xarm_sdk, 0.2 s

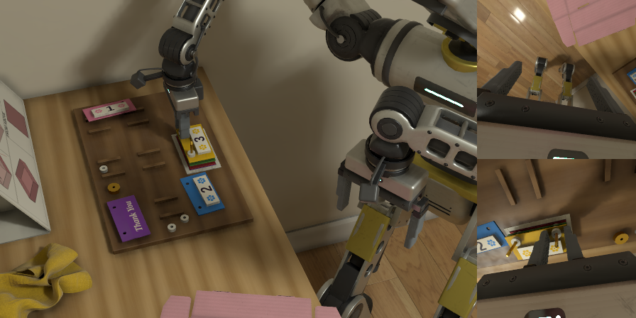R 254 -494 53, 0 0 -100, -53 -85 0, 25. L 401 49 268, 0 0 -100, 0 -100 0, 110. Base. Camera 1176 400 1159, -57 -46 -68, -63 77 1
right.set_servo_cartesian([253.7, -494.4, 53.1, -179.9, 0.1, -32.3])
right.set_gripper_position(197)
left.set_servo_cartesian([400.7, 49.1, 268.2, 180.0, 0.0, 0.1])
left.set_gripper_position(850)
base.move(0.0, 0.0, 0.0)

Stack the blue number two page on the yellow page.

right.set_servo_cartesian([254.5, -493.7, 77.1, -179.9, 0.1, -32.3])
left.set_servo_cartesian([400.6, 49.3, 268.3, 180.0, 0.0, 0.1])
